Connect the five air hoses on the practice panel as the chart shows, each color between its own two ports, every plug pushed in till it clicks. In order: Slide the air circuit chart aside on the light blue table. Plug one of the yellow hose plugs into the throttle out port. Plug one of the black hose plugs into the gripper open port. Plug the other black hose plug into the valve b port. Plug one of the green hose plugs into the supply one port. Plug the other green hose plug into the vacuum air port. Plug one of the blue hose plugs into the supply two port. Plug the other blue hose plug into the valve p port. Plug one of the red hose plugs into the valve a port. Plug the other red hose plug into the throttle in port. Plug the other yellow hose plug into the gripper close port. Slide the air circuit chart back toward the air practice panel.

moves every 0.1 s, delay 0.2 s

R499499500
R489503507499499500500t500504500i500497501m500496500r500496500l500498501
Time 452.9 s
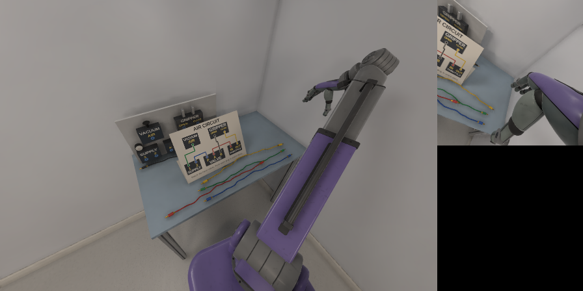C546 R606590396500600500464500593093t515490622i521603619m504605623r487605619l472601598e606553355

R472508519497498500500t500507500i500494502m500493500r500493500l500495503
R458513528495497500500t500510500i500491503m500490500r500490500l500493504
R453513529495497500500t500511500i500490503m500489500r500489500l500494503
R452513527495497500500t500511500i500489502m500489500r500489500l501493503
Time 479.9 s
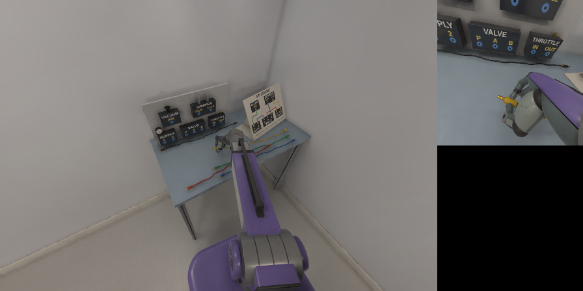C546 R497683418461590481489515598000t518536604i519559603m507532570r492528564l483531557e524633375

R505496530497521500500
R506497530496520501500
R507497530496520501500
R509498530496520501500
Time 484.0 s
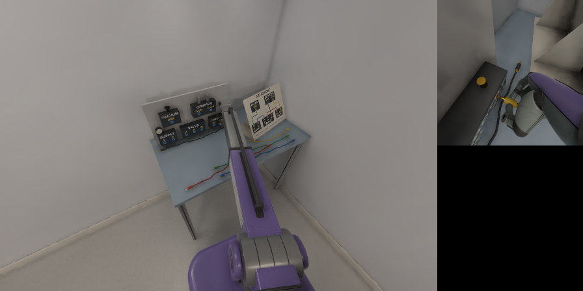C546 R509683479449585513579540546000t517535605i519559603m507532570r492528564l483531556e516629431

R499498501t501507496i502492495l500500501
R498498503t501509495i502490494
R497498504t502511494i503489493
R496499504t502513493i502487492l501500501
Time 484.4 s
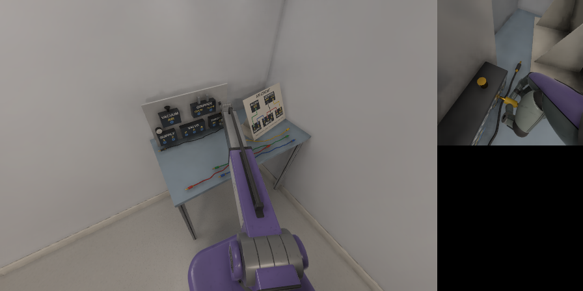C546 R509683480449585513579541546000t517535605i519559603m507532570r492528564l483531556e516629432

R496499504t503515491i503486490
Rt504517490i504484489
R498499502t504520487i503483487
Rt504521486i504482486
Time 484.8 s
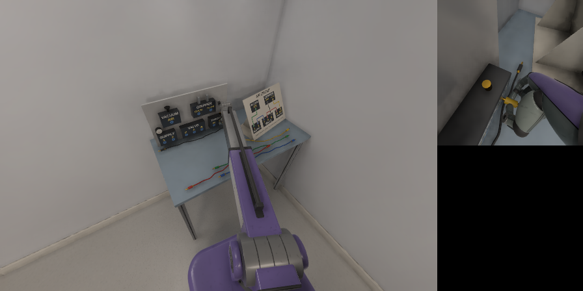C546 R508683481449585513579541545000t516536604i520558602m507532570r492528564l483531557e515629433

hold
R498499501
hold
hold
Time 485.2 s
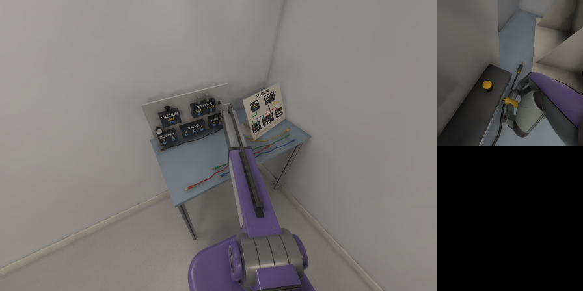C546 R508683482449585514579541545000t516536605i519557601m507532570r492528564l483531557e515629434

R496499502
R494500503t505521485i504482487
R493500504
R492500505
R492500506
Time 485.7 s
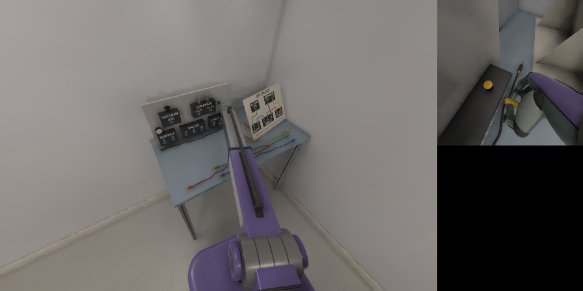C546 R508683482449585514579541545000t516536605i519557601m507532570r492528564l483531557e515629434

R491500506t505522484i504483489
R492501506
R492500505
hold
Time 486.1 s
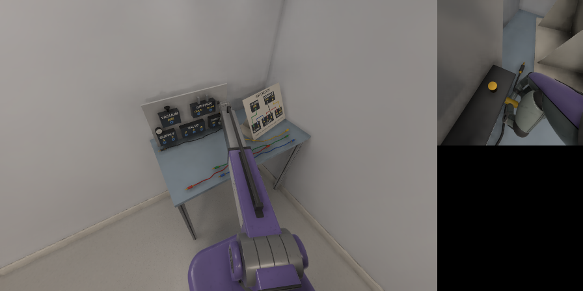C546 R506683483449585514580541545000t516536605i519557601m507532570r492528564l483531557e514629435

hold
hold
R495501501t503512493i502490495
R496501498t501500500i500499500r500500499l501500500
R496501498t500499500i500501500r500500501l500499500
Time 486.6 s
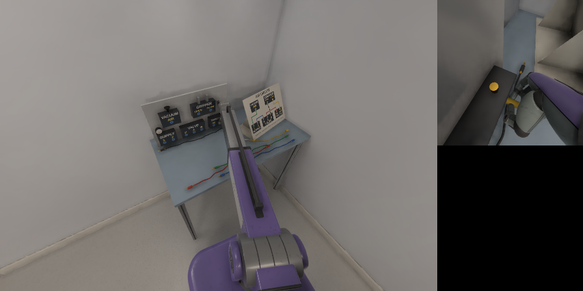C546 R506683483449585514580541545000t515537604i519558602m507532570r492528564l483531557e513629436

Rr499500500l500500501
Rt499498500i500499500r499500500l500500501
R497500499t500498500i500499500r500500499l500501500
Rt500494501i500503501m500500501r501500500l500500501
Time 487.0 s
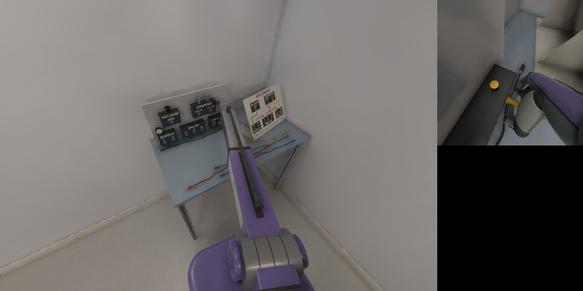C546 R506683483449585514579540545000t515536605i519561601m507532570r492528565l483531557e514629434

R498499497t501497499i499502502m500500503r500500503l500500504
R502495491t502495500i499506504m500501506r500500505l500500505
R508488482t502497500i498506504m499502509r499502508l500501509
R516481471t502497500i499505503m499503512r499501506l500501506
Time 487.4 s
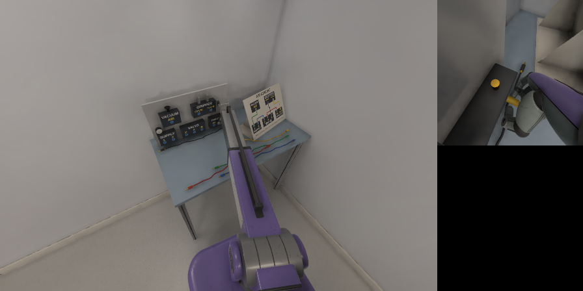C546 R506683482449585514579540546002t515531604i518564603m507532571r493528566l482531559e514629434

R520477463501501501500i499503501m499503510r499501505l500500503
R521476456502501501500i500499499m500502507r500501503l500500505
R516476452503501501500r500501503
R499481452504501500500m500501502r500501503
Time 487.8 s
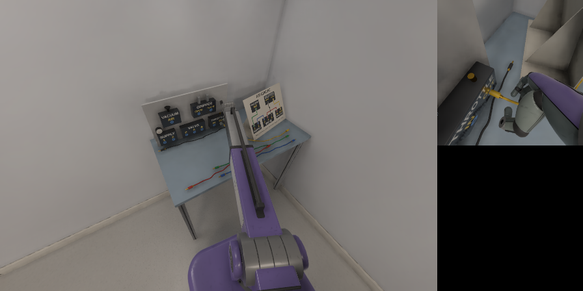C546 R513674468448584515579540546010t517528604i517570606m506535584r492530574l482531565e520622419

R479487455504501498500i500498500l500501502
R461494461504500497500i500499500m500501501r500501501l500501502
R452499467504500496500
R449501470504500496500
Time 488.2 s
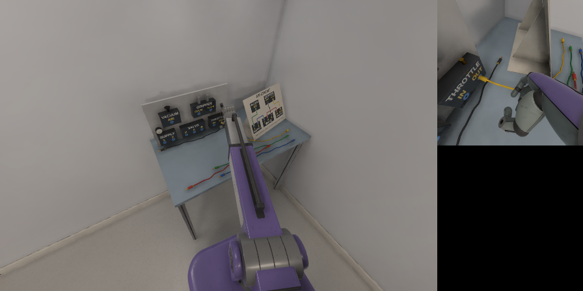C546 R509669452450584520580537547009t517528604i517568605m506536586r492531577l482531569e518619403

R449501470504500497500
R450501470504500497500
R449502470505500497500
R450502472505500497500
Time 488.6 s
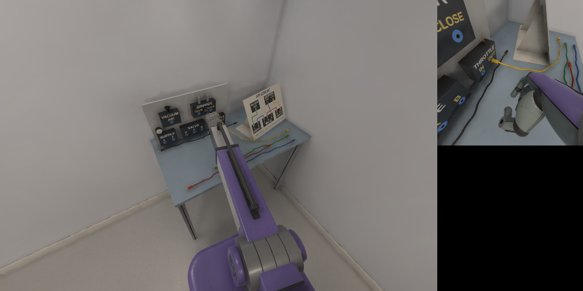C546 R487670439455585526583529549009t517528604i517568606m506536586r492532578l482532570e495621385

R449502472504499497500
R449502474504499497500
R448504476504499497500
R450505480504500497500
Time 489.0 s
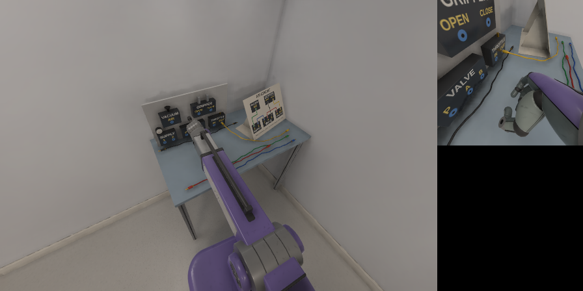C546 R469671429459586531584522550009t517528604i517568606m506536586r492532578l482532570e481623375

R450506484504500497500
R449507487504499497500
R449508490504499498500
R451508493504499498500
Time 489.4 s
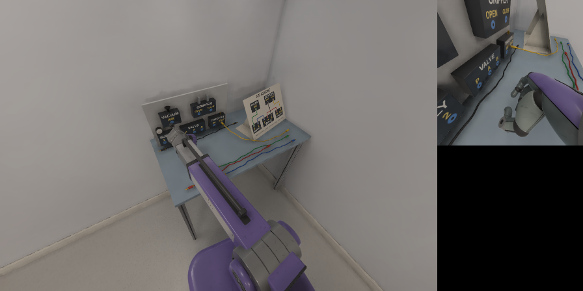C546 R448673422463585537584515551009t517528604i517568606m506536586r492532578l482532570e462626367

R452509496503500498500
R453510497503500498500
R453510497503499498500
R454509497504499498500
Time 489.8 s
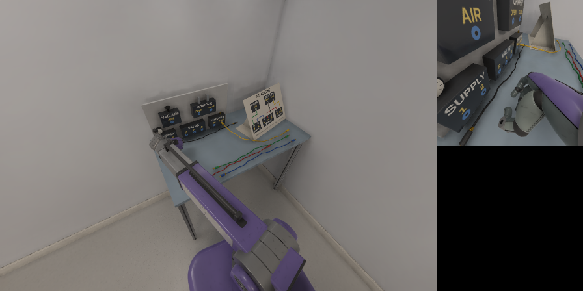C546 R426677420466585541585508552009t517528604i517568606m506536586r492532578l482532570e438632364

R459508497503499498500
R472505498502500499500
R487502499501500500500
hold
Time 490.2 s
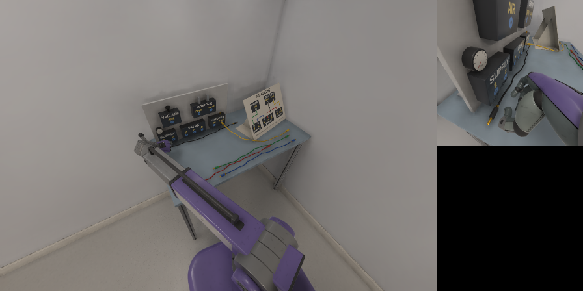C546 R410681419469584544584504553009t517528604i517568606m506536586r492532578l482532570e425636363

hold
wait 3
R502498500
hold
hold
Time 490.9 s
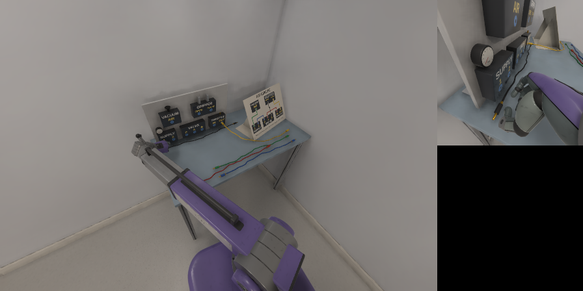C546 R408681419468584545585503553009t517528604i517568606m506536586r492532578l482532570e421637363

hold
R497509507500503499500
R494520514500505498500
R492526518500507497500
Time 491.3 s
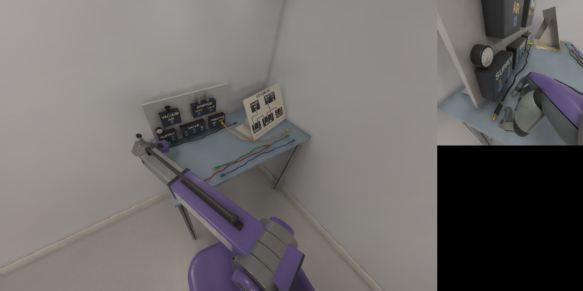C546 R408681419469584545585503553009t517528604i517568606m506536586r492532578l482532570e422637363

R493524517501507497500
R493518515
R495512511500502499500
R497507508499501500500
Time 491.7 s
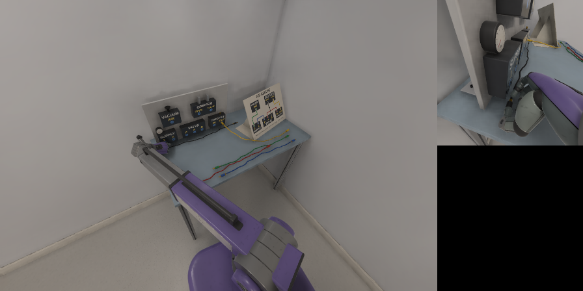C546 R405691426476585548589500545009t517528604i517568606m506536586r492532578l482532570e414646370

R498505504498500500500
R503503495497497499500
R507502485496493498500
R513500476496489498500m500500502
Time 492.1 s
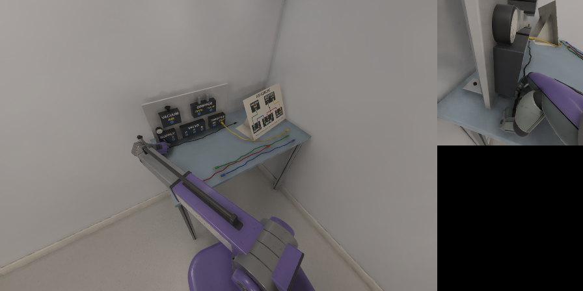C546 R404694429477586546590500545009t517528604i517568605m507536585r492532578l482532570e411649374

R519500469496486498500
R521500467496484497500m499501502
R520498469496483497500
R514489480496483498500t500500499m499501502
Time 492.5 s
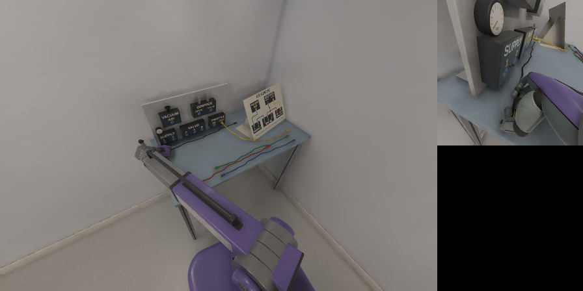C546 R409695419474589538581500558009t518528604i518567605m507536586r492532578l482532570e419648367

R509481493497483500500
R505481500498482500500m501500500
R505487502498481500500t500502500i500498499
R505493502499481501500m500499499
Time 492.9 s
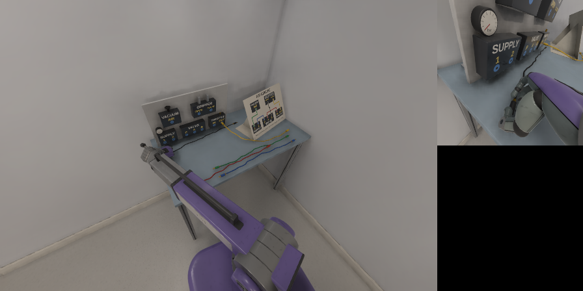C546 R414690413468591527565501576009t517528604i518568605m506537588r492532578l482532570e431643359

R505495502499481501500t500506498i501493497m500499496r500499497l501500498
R505496502499481501500t500501500i500499500m500500499r499500500l500501501
R505497502499481501500t501504499i501496499m500500498r500499498l501500499
R505497502500481501500t500498501i500502501m500501502r500500501l500500502
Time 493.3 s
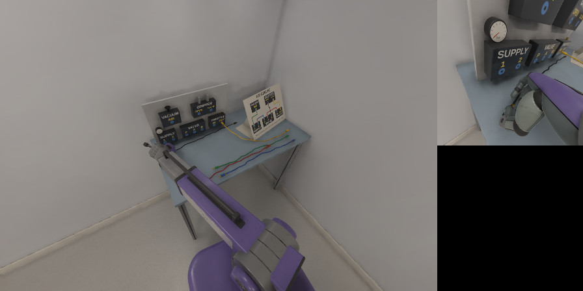C546 R415688413463591515543503590004t517531603i518564604m506536585r492531577l482532569e441640360

R505497502500480501500
R505496502499480500500i499502501
R505496502499481500500
R505496502499481501500
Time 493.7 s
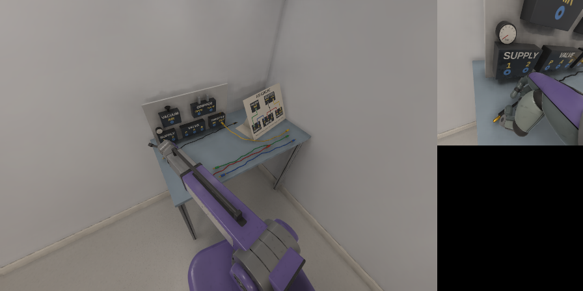C546 R416688413459591504517503598005t518531603i518565604m506537586r492531578l482532570e450639364

R505497502499481501500
R505497502499481500500
R505497502499480500500
R505497502499480500500
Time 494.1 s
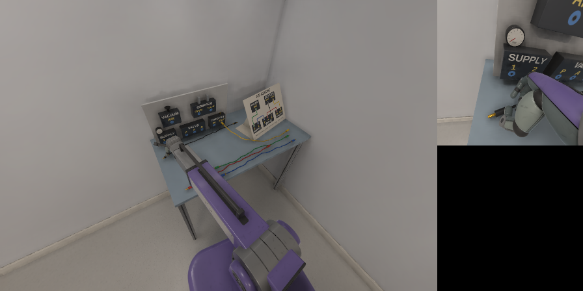C546 R418686414460591490488505599006t518530604i518565605m506537587r492531578l482532570e459637371

R505497502499480500500
R505497502499480500500
R504496502499481501500
R504496502500481500500
